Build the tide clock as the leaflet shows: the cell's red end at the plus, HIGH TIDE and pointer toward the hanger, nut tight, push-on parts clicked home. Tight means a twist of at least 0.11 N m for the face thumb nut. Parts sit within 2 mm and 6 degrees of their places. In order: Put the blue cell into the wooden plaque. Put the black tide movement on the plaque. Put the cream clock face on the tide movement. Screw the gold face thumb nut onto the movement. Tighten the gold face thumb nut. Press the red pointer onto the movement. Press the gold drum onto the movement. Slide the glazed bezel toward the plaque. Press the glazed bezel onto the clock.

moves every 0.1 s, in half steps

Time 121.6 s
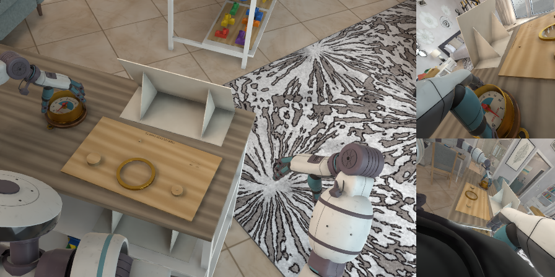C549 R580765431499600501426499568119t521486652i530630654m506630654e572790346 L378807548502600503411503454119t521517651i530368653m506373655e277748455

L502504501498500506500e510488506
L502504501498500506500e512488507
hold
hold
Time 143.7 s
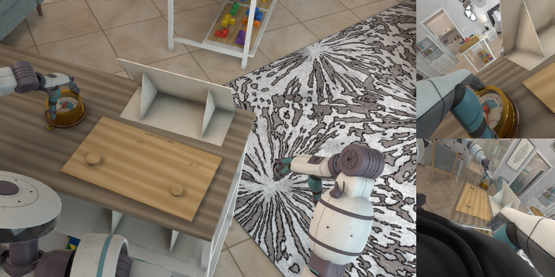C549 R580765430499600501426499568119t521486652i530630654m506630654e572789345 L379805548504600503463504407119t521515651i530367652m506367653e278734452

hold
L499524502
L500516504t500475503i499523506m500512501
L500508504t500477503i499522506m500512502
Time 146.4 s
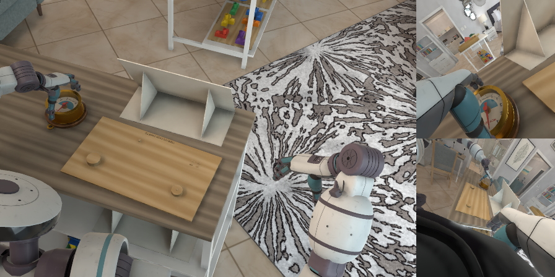C549 R580765430499600501426499568119t521486652i530630654m506630654e572789345 L379805548503600502463503407119t523525645i530359647m506358648e278734452

Lt499500500
hold
Lt499500500
L500498500
hold
L500496500
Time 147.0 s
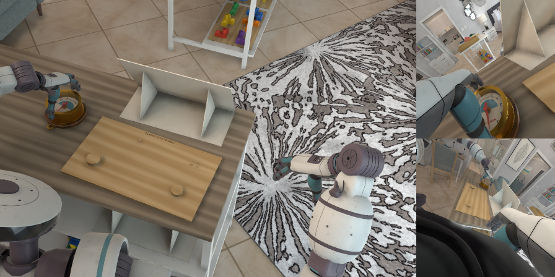C549 R580765430499600501426499568119t521486652i530630654m506630654e572789345 L379805548503600502463503407119t522525645i530359647m506358648e278734452

L500492500
L500482500
L500472500e503484497
L500468500e500480494
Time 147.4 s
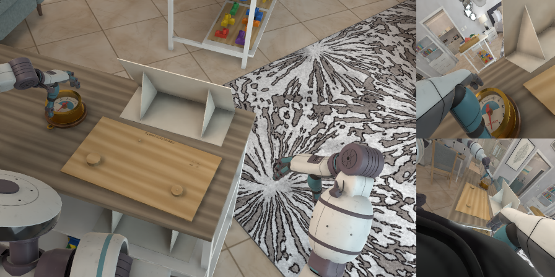C549 R580765431499600501426499568119t521486652i530630654m506630654e572789345 L379802548503600502463503407119t522525645i530359647m506358648e278733452

L500470500
L500478500
hold
hold
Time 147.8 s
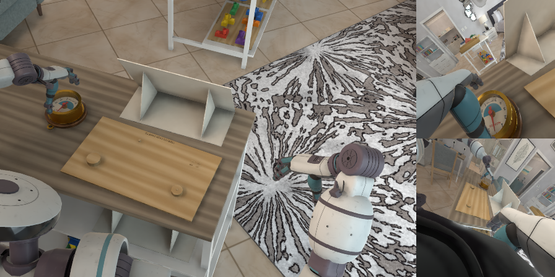C549 R580765430499600501426499568119t521486652i530630654m506630654e572789345 L379797548503600502463503407119t522525645i530359647m506358648e278730451

hold
hold
L498486495
L498468488500498500500
L496442479
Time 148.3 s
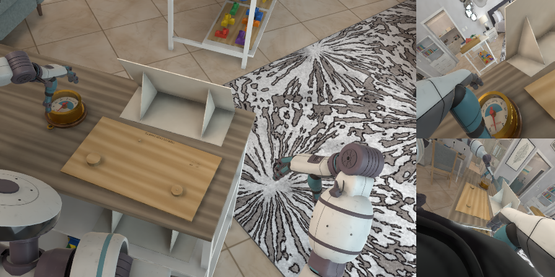C549 R580765431499600501426499568119t521486652i530630654m506630654e572789345 L379793547503600502463503407119t522525645i530359647m506358648e277729450

L497428471500498500500
L496416468500496500500e484486481
L495414465499494502500e486486481
L494420457497488501500e486496486
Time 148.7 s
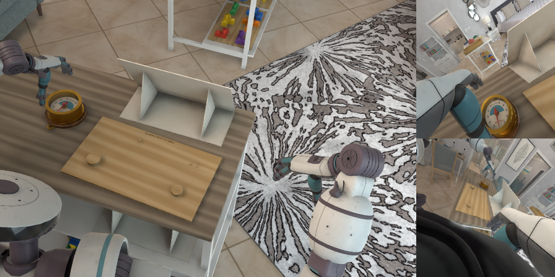C549 R580765430499600501426499568119t521486652i530630654m506630654e572789345 L378776540503600503466504406119t522525645i530359647m506358648e274726446

L494430446497480503500e487504490
L490460433497468503500e490508494
L488488428496462505500e492500493
L490508429496468505500e491512496
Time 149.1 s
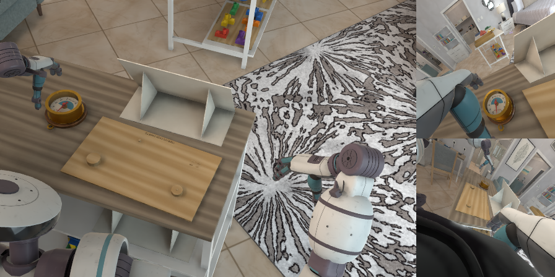C549 R580765430499600501426499568119t521486652i530630654m506630654e572789345 L375769527501600501488501401119t522525645i530359647m505358648e271727444

L491512436497480503500e485518494
L491518447497490501500
L490514459497494501500
L497508475
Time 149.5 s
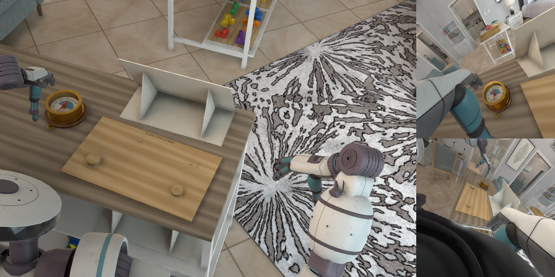C549 R580765430499600501426499568119t521486652i530630654m506630654e572789345 L374772518501600501495501400119t522525645i530359647m505358648e268730442

L500504489
hold
hold
hold
